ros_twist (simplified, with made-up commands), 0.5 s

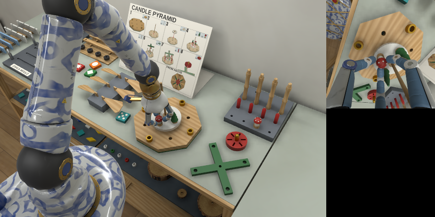R 475 39 87, 15 5 -99, 99 -1 15, 28, tips 0 -21 146, 21 11 146, -18 10 147. Base. Camera -45 -445 879, 52 46 -72, 60 -80 -8

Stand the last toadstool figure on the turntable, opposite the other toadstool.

twist: {linear: {x: 0.000, y: 0.000, z: 0.000}, angular: {x: 0.00, y: 0.00, z: 0.00}}
gripper: {position: 0.049}
thumb: {thumb_x: 0.000, thumb_y: -0.019, thumb_z: 0.000}
index: {index_x: 0.015, index_y: 0.010, index_z: 0.000}
middle: {middle_x: -0.021, middle_y: 0.014, middle_z: -0.002}
cmd_vel: {linear: {x: 0.000, y: 0.000}, angular: {z: 0.000}}
